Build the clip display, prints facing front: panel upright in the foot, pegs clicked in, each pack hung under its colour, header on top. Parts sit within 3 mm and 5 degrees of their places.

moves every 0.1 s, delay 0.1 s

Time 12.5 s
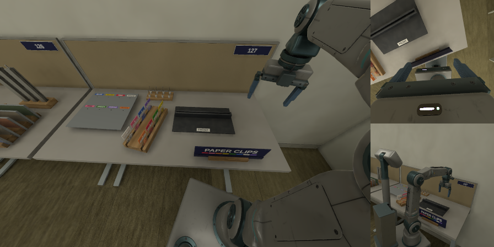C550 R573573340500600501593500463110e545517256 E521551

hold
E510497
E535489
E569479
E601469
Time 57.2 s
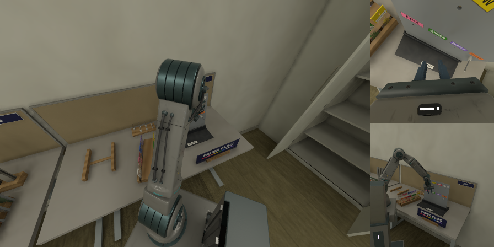C542 R503639406487591539556475579028e495530319 E431543

R454497485497485488500
R454499487498485488500
R454501489498485488500
R455503492498484488500
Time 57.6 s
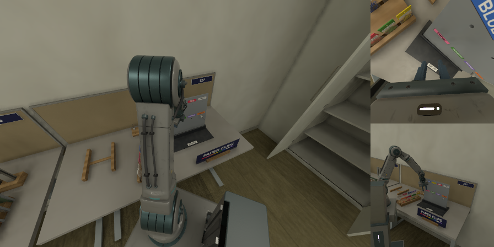C542 R483638400495594533532470590028e483527314 E431543

R455503494499484488500
R455505496500485488500
R455506498500485488500
R455508501500485488500
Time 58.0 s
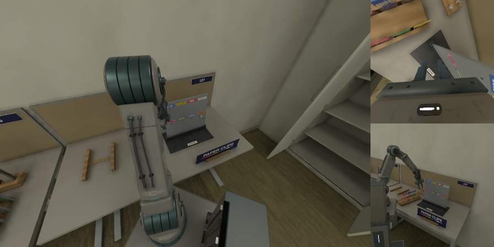C542 R464640398504595532505468595028e472526314 E431543

R456510502501485489500
R456511504502485489500
R456512506502485488500
R455513508502485488500
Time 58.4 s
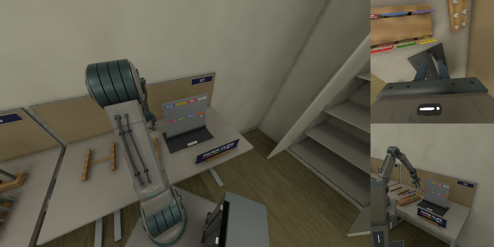C542 R445644400513593535479468593028e460530317 E431543

R456514510502485488500
R456515511503485488500
R457516513504484488500
R457518515504485489500
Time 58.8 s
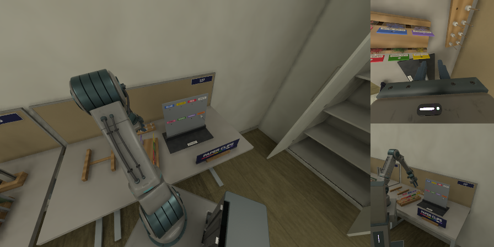C542 R426650404521589541454472584028e445537322 E431543

R458518516504485489500
R458519517504485488500
R458520518505485488500
R459521520505485488500
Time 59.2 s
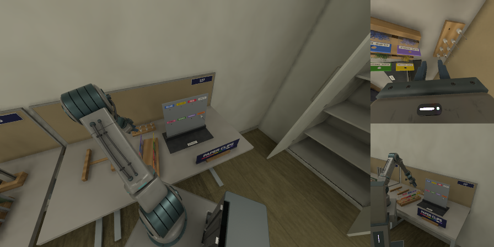C542 R408659411526582551432478570028e429548326 E431543

R462521522505486488500
R465522523505486488500
R468522523505486488500
R475521522504486489500
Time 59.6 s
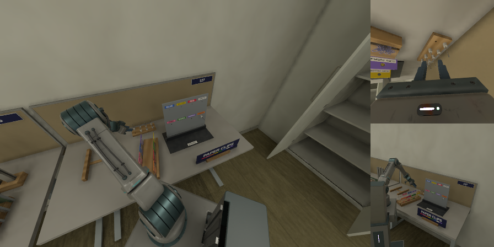C542 R393668421528574561416488553028e416564330 E431543

R483518520503487490500
R492514516502491492500
R498509512501494494500
R500505506
